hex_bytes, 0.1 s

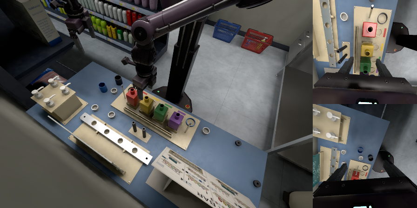R -308 417 603, 0 100 -1, 19 1 98, 110. L -26 521 399, 0 100 0, 53 0 85, 68. Base. Camera 719, 4 84 54, 100 -4 0

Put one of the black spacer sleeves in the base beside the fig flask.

8027EB8078008008000007FB7ED8098008008006228C283A7FF
